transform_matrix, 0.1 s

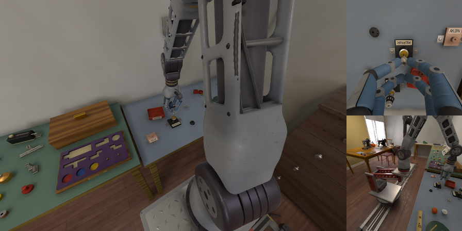R 744 -102 109, 0 0 -100, 0 100 0, 9, tips 18 -13 146, 18 13 146, -18 7 143, -18 -5 143. Base. Head -31 45. Camera 306 149 549, 61 -36 -71, -51 -86 0
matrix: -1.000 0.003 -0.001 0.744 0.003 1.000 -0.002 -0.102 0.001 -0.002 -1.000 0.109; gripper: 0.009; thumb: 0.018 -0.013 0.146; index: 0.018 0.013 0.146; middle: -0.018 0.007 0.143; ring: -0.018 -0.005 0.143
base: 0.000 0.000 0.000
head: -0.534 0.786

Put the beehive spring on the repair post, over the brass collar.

matrix: -1.000 0.003 0.000 0.744 0.003 1.000 -0.001 -0.102 0.000 -0.001 -1.000 0.107; gripper: 0.000; thumb: 0.018 -0.003 0.142; index: 0.018 -0.003 0.140; middle: -0.018 -0.001 0.140; ring: -0.018 0.002 0.140
head: -0.535 0.784
